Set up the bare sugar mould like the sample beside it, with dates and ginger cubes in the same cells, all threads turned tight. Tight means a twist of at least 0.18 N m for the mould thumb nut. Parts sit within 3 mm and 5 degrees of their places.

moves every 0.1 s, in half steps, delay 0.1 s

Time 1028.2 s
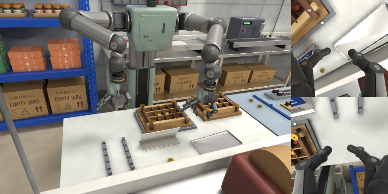C531 R473639450500600501402501481033t500474645i523602629m500524646r477601631e416543489 L578643448503600500591497458037t500528645i523397629m500473646r477398629e597550517

hold
hold
B503494500
B509484500
L499500502 B516472500
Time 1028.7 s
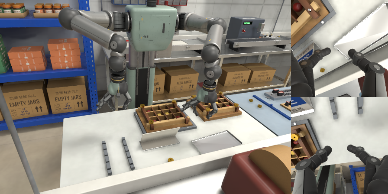C531 R473638450500600501402500481033t500474645i523602629m500524646r477601631e415543488 L578642447503600500591498458037t500528645i523397629m500473646r477398629e597550516

R494506495500500500500 B522462500
B526454499
R494502498 B529449499
B530446500
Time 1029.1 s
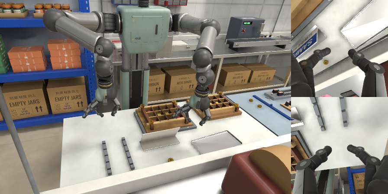C531 R458639434500600501402500481033t500474645i523602629m500524646r477601631e403543475 L563643432503600500591498458037t500528645i523397629m500473646r477398629e584550503

B530447500
B528450500
B525456499
B521462500
